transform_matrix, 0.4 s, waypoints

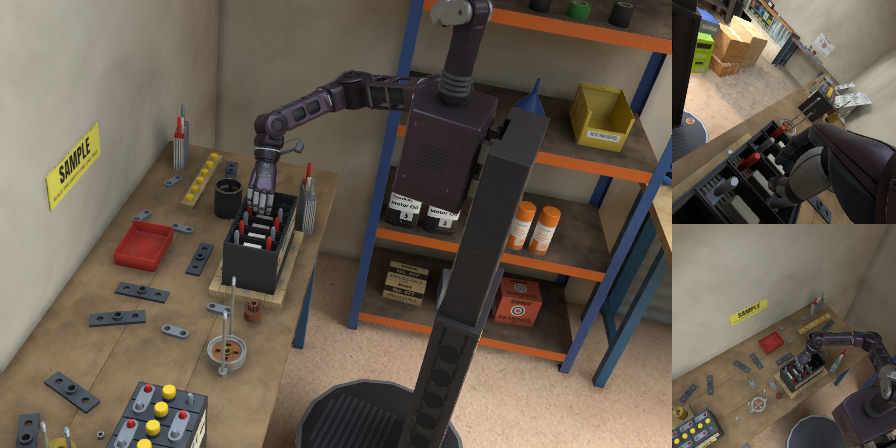R 426 43 991, 1 0 -100, -38 93 -1, 15, tips 12 26 104, 18 53 106, 3 53 105, -10 53 102, -24 55 92. Base. Camera -167 1325 2011, 24 -77 -59, -91 -39 13
matrix: -0.926 -0.377 0.007 0.426 -0.377 0.926 -0.003 0.043 -0.005 -0.005 -1.000 0.991; gripper: 0.015; thumb: 0.012 0.026 0.104; index: 0.018 0.053 0.106; middle: 0.003 0.053 0.105; ring: -0.010 0.053 0.102; little: -0.024 0.055 0.092
base: 0.000 0.000 0.000

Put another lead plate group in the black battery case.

matrix: -0.997 0.074 0.002 0.423 0.074 0.997 -0.003 -0.041 -0.002 -0.003 -1.000 1.010; gripper: 0.028; thumb: 0.012 0.019 0.104; index: 0.018 0.060 0.105; middle: 0.003 0.060 0.105; ring: -0.010 0.060 0.102; little: -0.023 0.062 0.092
